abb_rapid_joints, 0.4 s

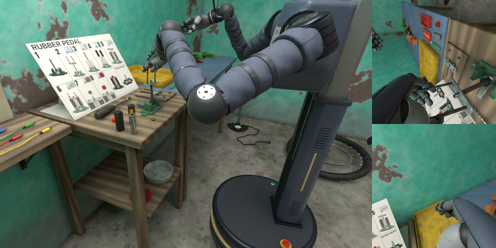R joints 27 52 0 139 35 -90 103, 512 -286 1089, 65 50 -57, 64 -76 7, 96, tips 15 -12 123, 21 106 124, 4 106 125, -13 107 122, -28 104 102. L joints 58 37 -51 111 61 -62 -61, 585 67 971, 78 -4 -62, 18 97 16, 35, tips 15 -29 122, 21 -91 126, 4 -67 124, -12 -77 122, -28 -79 109. Torso joints 631. Base. Camera 271 870 1190, 16 -86 -48, -98 -20 3
T_ROB_R: MoveAbsJ [27.5,52.3,-0.4,139.4,35.4,-89.9,102.8], vmax, fine, tool0;
T_ROB_R: g_MoveTo 96.0;
T_ROB_R: Set_thumb [14.9,-12.0,123.1];
T_ROB_R: Set_index [21.1,105.7,124.2];
T_ROB_R: Set_middle [3.9,106.3,125.3];
T_ROB_R: Set_ring [-12.5,106.7,121.6];
T_ROB_R: Set_little [-28.2,104.4,102.2];
T_ROB_L: MoveAbsJ [57.7,37.3,-50.8,111.4,61.3,-62.0,-60.9], vmax, fine, tool0;
T_ROB_L: g_MoveTo 35.0;
T_ROB_L: Set_thumb [15.3,-29.0,122.2];
T_ROB_L: Set_index [20.9,-90.8,126.0];
T_ROB_L: Set_middle [3.8,-67.2,124.2];
T_ROB_L: Set_ring [-12.2,-77.4,121.7];
T_ROB_L: Set_little [-27.5,-79.0,109.5];
Set_torso [630.7];
Set_base [0.0,0.0,0.0];

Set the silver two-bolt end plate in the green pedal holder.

T_ROB_L: MoveAbsJ [56.8,38.3,-50.1,111.4,62.2,-60.7,-61.8], vmax, fine, tool0;
T_ROB_L: g_MoveTo 20.0;
T_ROB_L: Set_thumb [15.3,-37.4,120.2];
T_ROB_L: Set_index [21.6,-88.2,126.9];
T_ROB_L: Set_middle [4.4,-63.0,122.8];
T_ROB_L: Set_ring [-12.2,-77.3,121.7];
T_ROB_L: Set_little [-27.4,-79.4,109.5];
Set_base [0.2,0.0,0.0];
